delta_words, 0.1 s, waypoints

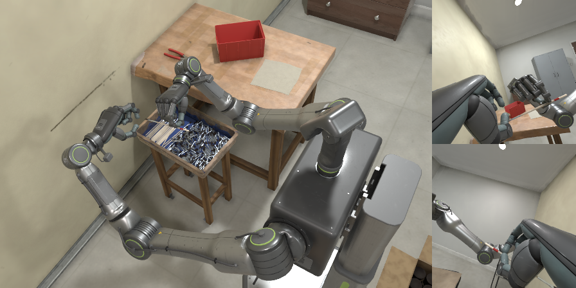R -200 1051 864, -4 65 -76, -39 -71 -59, 0, tips 21 48 128, 22 64 130, 8 53 75, -12 51 67, -26 50 61. L -325 1029 885, 58 65 49, -15 68 -72, 6, tips 21 -39 129, 21 -73 130, 7 -52 89, -12 -48 79, -26 -47 71. Camera 1601, -5 80 60, 100 6 0

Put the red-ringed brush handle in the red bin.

R right 1 down 1 away 2 tipaway 0 open 1t503519488i504483489m500500501r500500500l500500500 L up 1 away 1 tipleft 1 open 1t500500500i500499500m500499500r500499500l500500500
